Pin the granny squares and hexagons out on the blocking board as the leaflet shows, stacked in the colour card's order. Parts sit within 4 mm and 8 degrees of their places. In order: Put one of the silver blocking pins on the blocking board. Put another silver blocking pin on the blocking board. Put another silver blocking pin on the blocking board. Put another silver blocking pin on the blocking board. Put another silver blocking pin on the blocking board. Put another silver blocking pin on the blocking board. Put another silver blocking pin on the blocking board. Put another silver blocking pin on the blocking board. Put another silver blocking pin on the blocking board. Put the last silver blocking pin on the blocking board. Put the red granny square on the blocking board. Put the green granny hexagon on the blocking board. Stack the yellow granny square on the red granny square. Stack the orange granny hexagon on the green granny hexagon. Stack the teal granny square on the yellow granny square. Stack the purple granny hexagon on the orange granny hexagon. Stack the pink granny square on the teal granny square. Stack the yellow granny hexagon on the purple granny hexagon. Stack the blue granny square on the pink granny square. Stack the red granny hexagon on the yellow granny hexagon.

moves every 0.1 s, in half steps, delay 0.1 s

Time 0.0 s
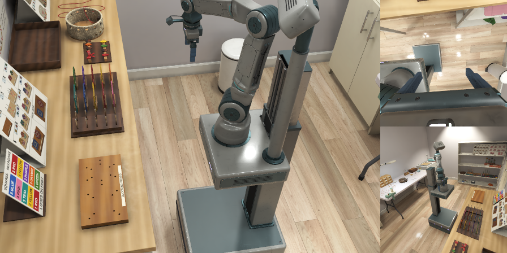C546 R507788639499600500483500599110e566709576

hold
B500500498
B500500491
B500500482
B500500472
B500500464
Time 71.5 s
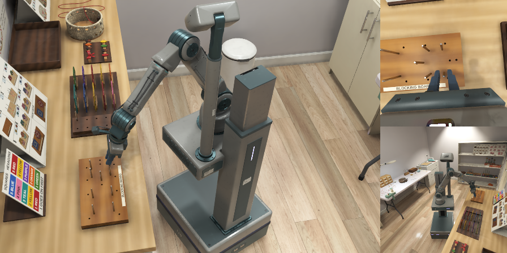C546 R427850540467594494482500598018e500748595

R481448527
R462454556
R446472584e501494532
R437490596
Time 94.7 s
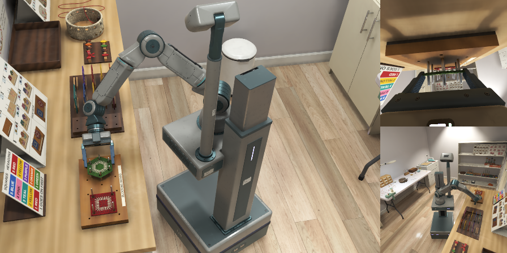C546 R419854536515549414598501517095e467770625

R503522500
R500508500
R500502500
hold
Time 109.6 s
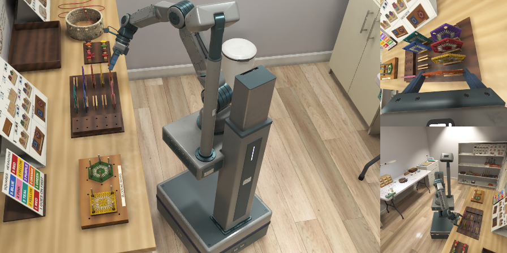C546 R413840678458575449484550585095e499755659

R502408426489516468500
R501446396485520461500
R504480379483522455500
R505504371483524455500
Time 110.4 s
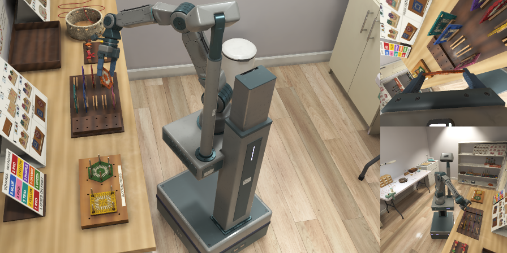C546 R415823634485580441539559571095e500747637

R504522369483524455500
R504522369483524455500
R505520368483524455500
R505522368483524455500
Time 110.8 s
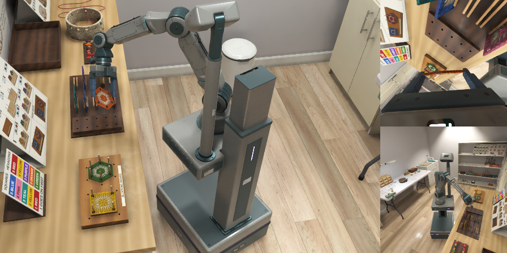C546 R416828606501574433569548554095e495749631

R507522370483524455500
R507520370485524456500
R507520370485524456500
R505520368483524458500
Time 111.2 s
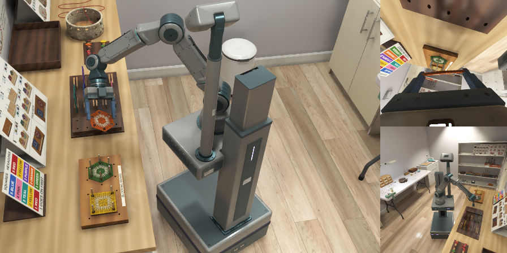C546 R417833577512563424590525535095e487753625

R505522371485522461500
R505520374489516473500e471522455
R503520382493508488500
R504526416498504497500
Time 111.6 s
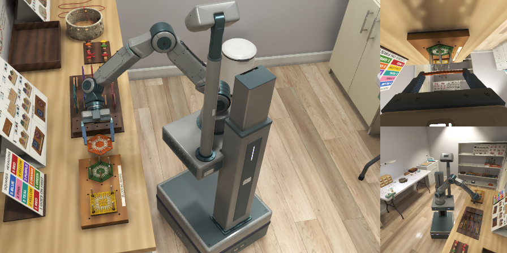C546 R418838548516551416598501520095e479758617

R502532456
R501522484
hold
hold
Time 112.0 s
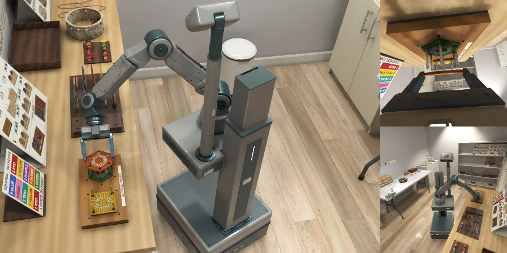C546 R419843536516550415598500518095e475761612

R498498501
hold
R500502500
R500508500
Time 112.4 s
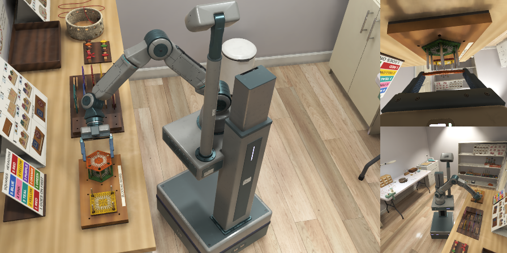C546 R419843536516550415598500518095e475761612

R500518500
R500528500
R500538500
R500544500
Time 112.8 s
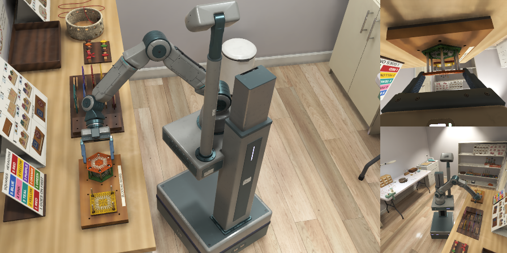C546 R419847535516550415598500518095e473763612

R501542502
R501532502501500502500
R501520502
R502508499
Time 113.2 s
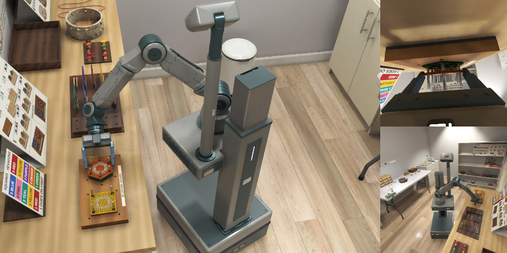C546 R419856536515550415598500518095e469767612

hold
hold
hold
R500500500500500500515
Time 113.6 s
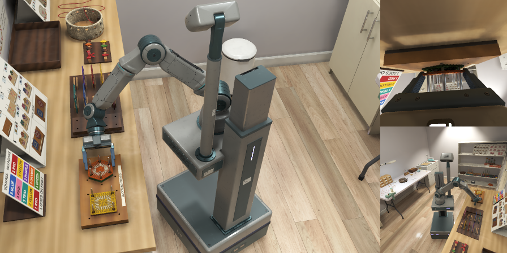C546 R419857535515550415598500518095e469768612

hold
hold
hold
R500496503
R498474511500498503500
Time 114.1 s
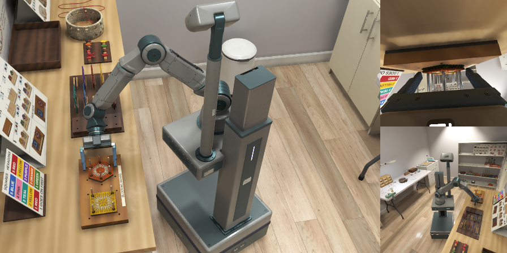C546 R419857535515550415598500518110e469768612

R495448524503494508500
R486424548514482522500
R476416574525468536500
R463432601532460546500
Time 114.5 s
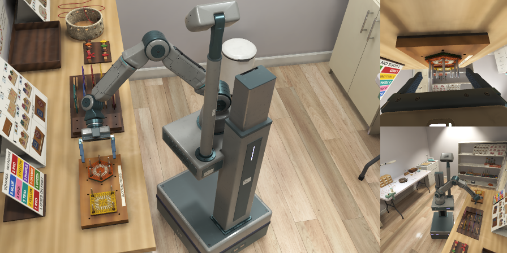C546 R417847541516555418597507524110e474762613

R452456619536456551500
R447474628538454554500
R445484632538454554500
R445488632538454554500e515490506
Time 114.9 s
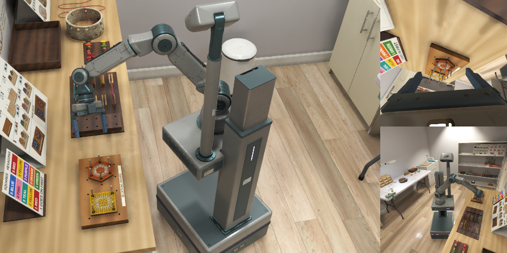C546 R408836565513580441576530557110e481757616

R445490632538454554500
R445488629538452554500
R445488632538454554500
R445490632538454554500
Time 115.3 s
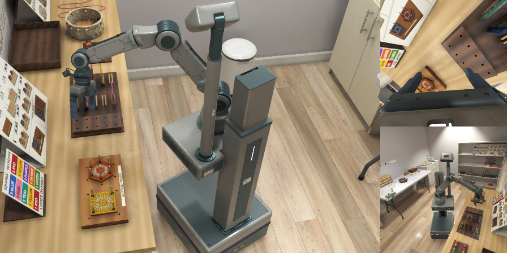C546 R396833593493594467538533587110e485754618

R445488632538454554500
R447494628537456552500
R451504617533460547500
R466524581523472533500
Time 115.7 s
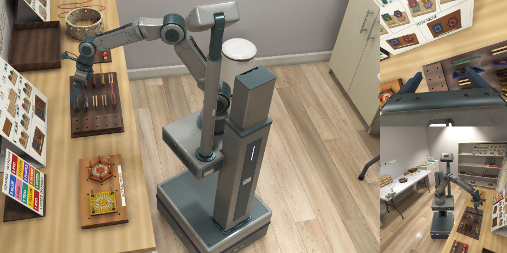C546 R384831622464592486497513599110e490751625

R483540540513486518500
R494532512
R498512504
hold
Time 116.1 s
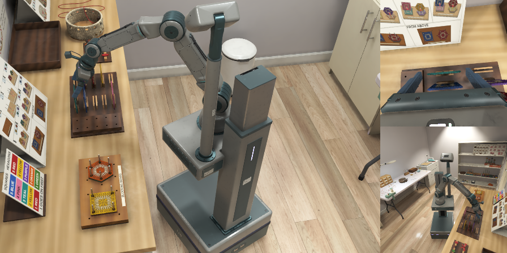C546 R380837633451587491482500598110e489752630

hold
R500512497498498501500
R500524497
R500534500
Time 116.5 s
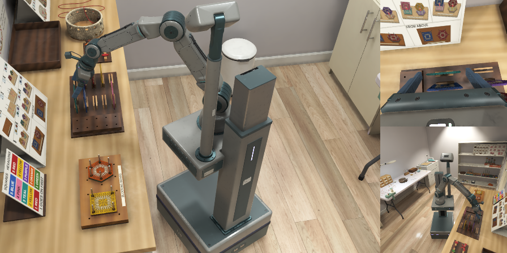C546 R379838633451586491482500598110e489752631

R499538498
R499532498
R500522500
R502512499
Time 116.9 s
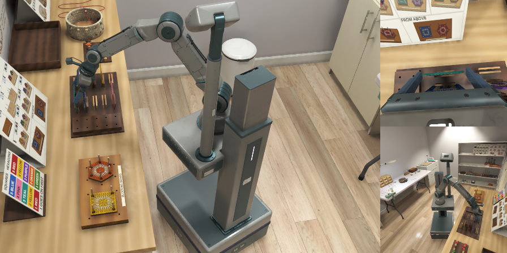C546 R379845633451586490481500598110e486754632

R500506500501500502460
R500504500501500502460
R503500500500500500460
R501500502499500498490
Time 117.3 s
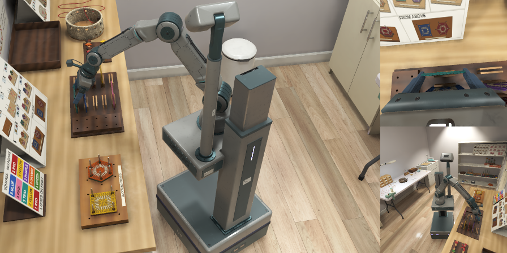C546 R379847633450586491481500598095e486754632

R500496500500500500490
R500476500500500500490
R502450496
R510430477506494501500
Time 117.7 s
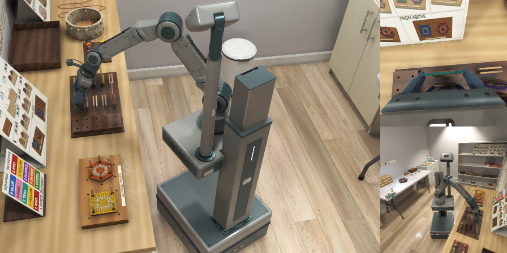C546 R379845633450586490481500598095e486754632

R518428451514486502500
R528452418529472505500
R536482395543458507500
R540496384549450508500
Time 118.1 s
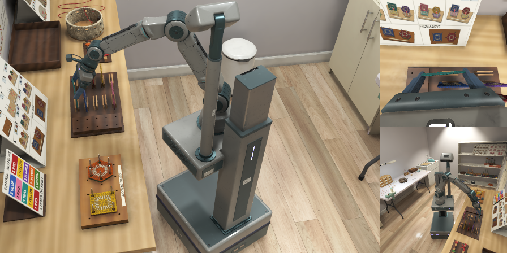C546 R383832622449586495470489595095e494748625

R542496383550448510500
R543498385550448510500
R545498383552448509500
R546500385553448510500e532494440
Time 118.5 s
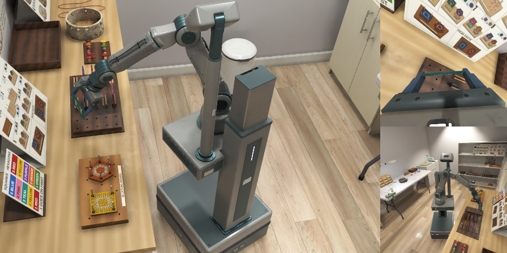C546 R392831597443582506441454566095e503744611

R545500388551448511500e529498443
R544500386550448510500
R545500388552448509500
R545500391553448510500
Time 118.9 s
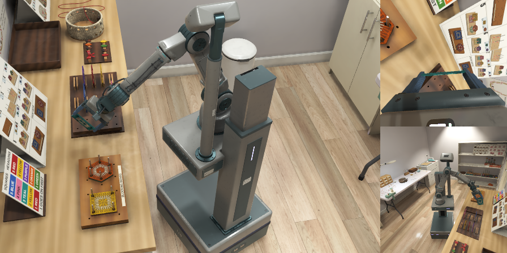C546 R402831572433574512428432517095e509744599

R545500391551448511500
R543502392550448510500
R543502392552448509500
R543500395552448509500
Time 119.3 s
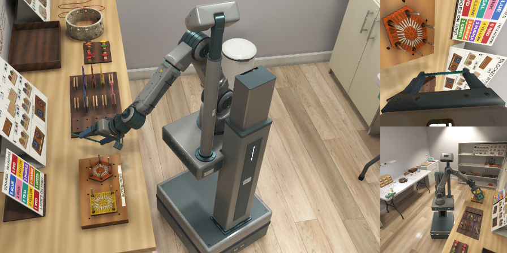C546 R412831548424563511438431462095e511746591

R543500395550448510500
R544500396550446510500e494514469
R543498397550446510500e483516475
R538498398550448510500e479518476
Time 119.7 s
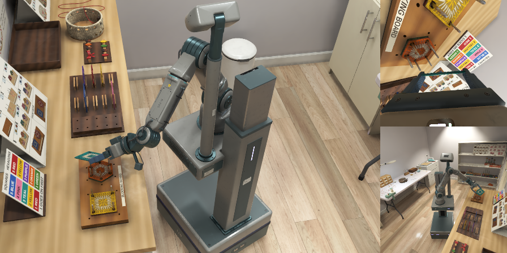C546 R422831524417555502466452419095e511749583

R538502398550448510500e478522474
R536524408547450509500e476526468
R529546423542456509500e477530460
R520554450526470505500
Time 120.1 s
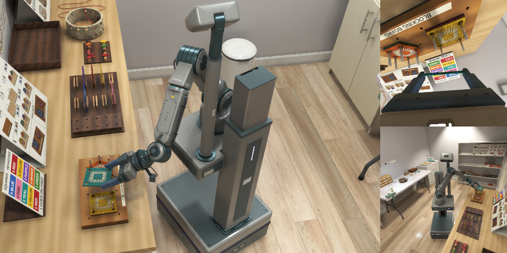C546 R430833503414550490504486401095e506753577

R510550480512486503500
R503530498
hold
hold
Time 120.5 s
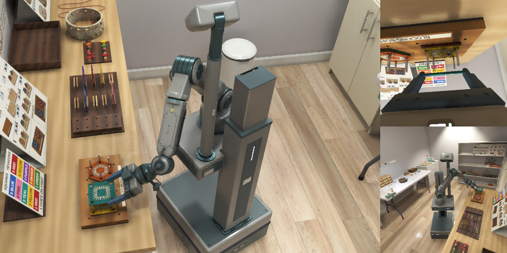C546 R433843496415549484518500402095e503758570

hold
R498504501
R498510501498500501500
R498520501
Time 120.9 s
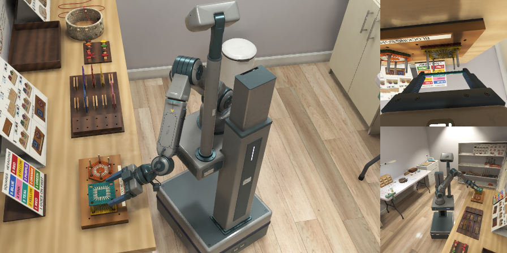C546 R432844496415550484518500402095e503758570

R500528500
R500534500e483516490
R500536500
R501532502
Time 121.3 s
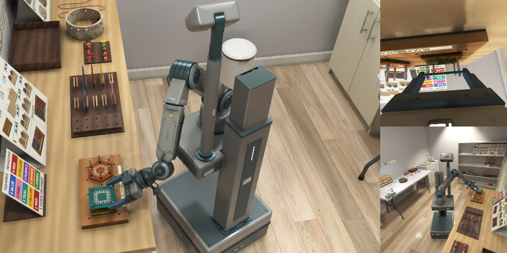C546 R432850496414549484518499402095e501761568

R503526500
R500516500
R500508500
hold
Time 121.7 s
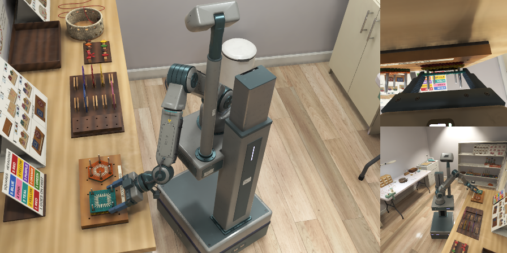C546 R432855496414549484518499402095e499764566

hold
hold
R498500501500500500515
hold
R500500500
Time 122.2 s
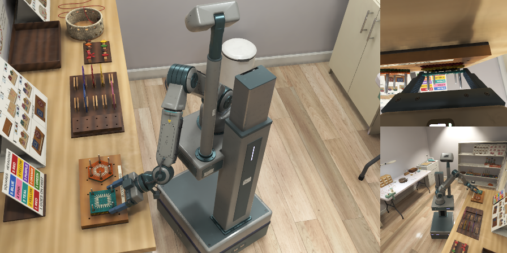C546 R432855496414549484518499402110e499764566

hold
R500494500
R500474503
R498446507
R493420528496502498500
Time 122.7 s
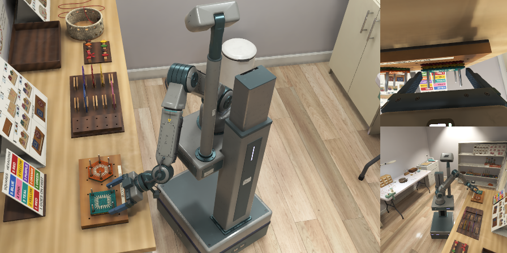C546 R432853497414549484518499402110e500763567

R485408556492508496500
R474430592479524489500
R469462614464540482500
R465484627456548478500
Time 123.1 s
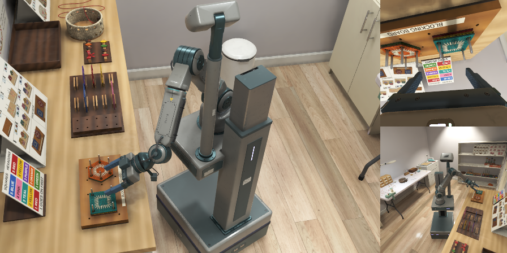C546 R429836508415551487510490401110e505752580

R466492631453550478500
R463496631452552476500
R462496629452552476500
R465496627453552475500
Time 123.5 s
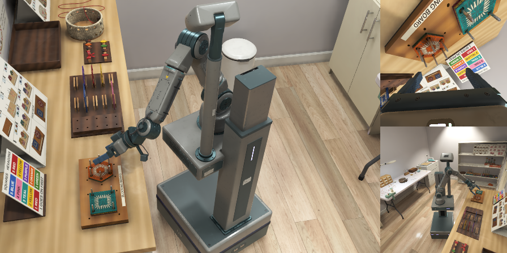C546 R421834536422562497470459414110e509745595

R468496627455552477500
R465496627455550477500
R465496627453550478500
R466494624453550478500
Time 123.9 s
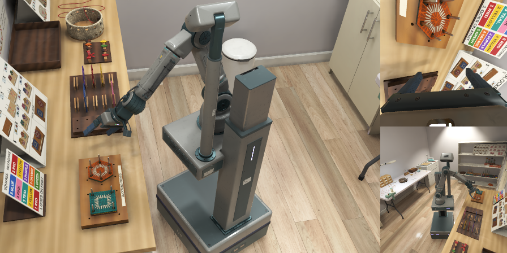C546 R414833564434575500434443451110e512741607

R467496623455550477500
R467496623453550478500
R466496621453550478500
R466496621453548478500
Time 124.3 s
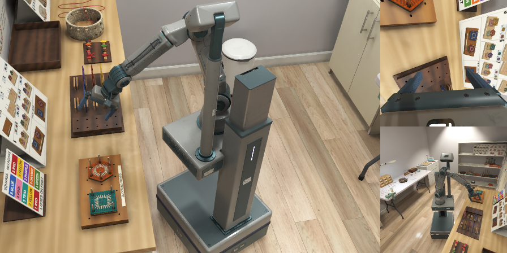C546 R406832591447584495416446500110e511741618

R466498621453548478500
R466496621453550478500e463520553
R466496621455548477500
R466496621456548478500
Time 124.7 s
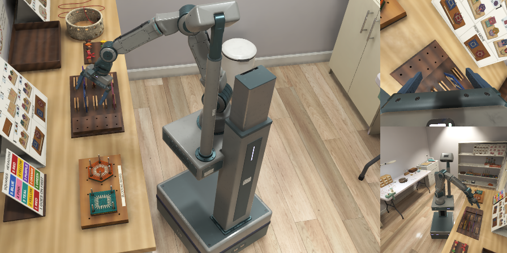C546 R399831618457588482417470547110e504744630

R466496624454550479500
R466496621454550479500
R466496621453548478500
R465496622453548478500
